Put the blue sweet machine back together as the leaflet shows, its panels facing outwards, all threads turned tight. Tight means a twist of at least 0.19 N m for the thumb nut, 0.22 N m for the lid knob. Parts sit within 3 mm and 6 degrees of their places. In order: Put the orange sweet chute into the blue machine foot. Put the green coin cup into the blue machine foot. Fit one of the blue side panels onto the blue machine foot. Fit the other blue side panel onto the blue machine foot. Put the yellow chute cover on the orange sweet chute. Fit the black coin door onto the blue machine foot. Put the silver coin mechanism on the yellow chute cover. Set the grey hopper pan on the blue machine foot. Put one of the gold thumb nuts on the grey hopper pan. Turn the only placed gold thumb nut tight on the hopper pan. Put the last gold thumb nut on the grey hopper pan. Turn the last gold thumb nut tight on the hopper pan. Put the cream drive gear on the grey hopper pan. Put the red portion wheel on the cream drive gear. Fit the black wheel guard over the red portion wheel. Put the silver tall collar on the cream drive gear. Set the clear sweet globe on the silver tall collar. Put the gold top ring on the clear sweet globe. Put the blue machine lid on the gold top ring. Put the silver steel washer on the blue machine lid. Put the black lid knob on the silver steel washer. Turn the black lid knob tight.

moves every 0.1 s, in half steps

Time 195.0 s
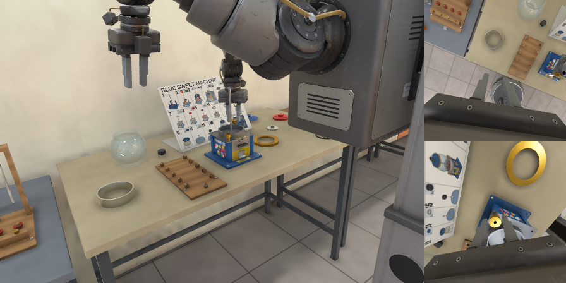C522 R517596532500600500597500476029e572503510 L450534427482598512573505569030e449460360

R500502500500386500500e501502503
R501502498500386500500e503502504
R502502501500384500500e503500504
R500500500500384500500e500498500
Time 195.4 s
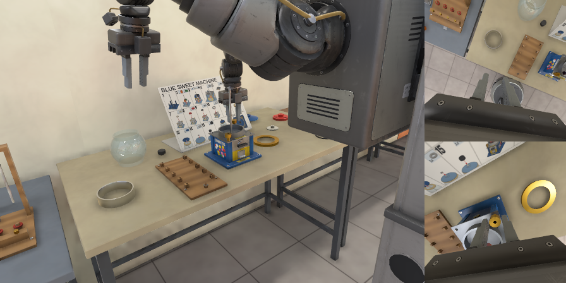C522 R517596532500600500586500551029e572503510 L451534427482598512573505569030e449460360

R500502500500384500500e501500503
R500502500500384500500
R500502500500386500500e500498500
R500502500500386500500e501502503
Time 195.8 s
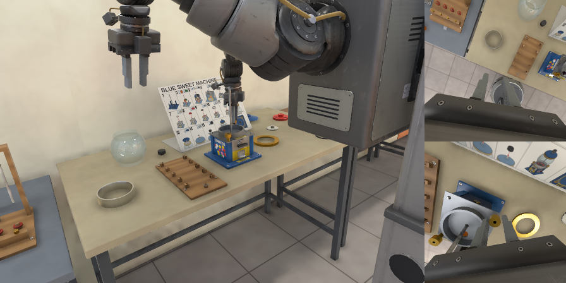C522 R517596532500600500525500597029e572502510 L451534427482598512573505569030e449460360

R500502500500386500500e501504503
R502502501500384500500e499502497
R500502500500384500500e501500503
R500502500500384500500e500500500
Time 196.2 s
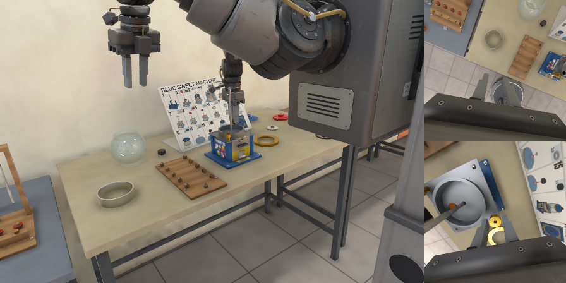C522 R517596532500600500449500586029e572503510 L451534427482598512573505569030e449460360

R500502500500386500500e500496500
R500500500500408500500
R501502498500450500500
R501502498500484500500
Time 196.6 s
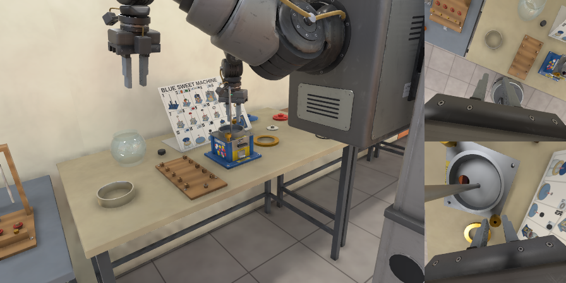C522 R517596532500600500409500542029e572502510 L451534427482598512573505569030e449460360

hold
hold
R499500502500500500471
hold
hold
